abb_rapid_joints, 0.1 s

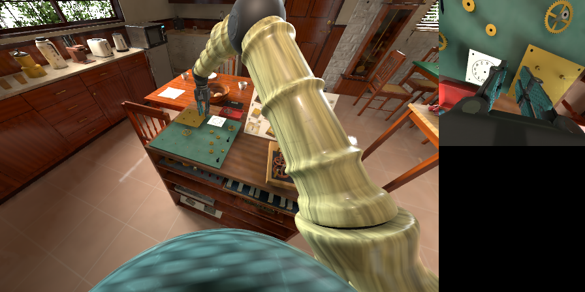R joints 124 -9 12 66 -6 -58 43, 921 -4 109, 0 0 -100, 42 91 0, 26. Torso joints 606. Base. Camera 131 -10 606, 70 -8 -71, -11 -99 0
MoveAbsJ [124.4,-9.4,12.2,66.0,-5.8,-58.0,42.6], vmax, fine, tool0;
g_MoveTo 26.3;
Set_torso [606.2];
Set_base [0.0,0.0,0.0];

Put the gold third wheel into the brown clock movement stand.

MoveAbsJ [126.8,-11.4,14.6,69.8,-5.8,-56.9,45.2], vmax, fine, tool0;
Set_torso [607.2];
